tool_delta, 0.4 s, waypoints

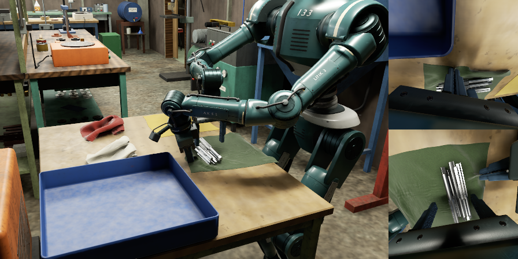R 58 466 1076, 0 100 0, -93 0 -37, 80. L -6 496 1005, 22 94 27, -21 -22 95, 2. Base. Camera 518, 1 37 93, 100 -2 0

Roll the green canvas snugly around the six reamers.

R500503516 L500500500500500500502 B500500500
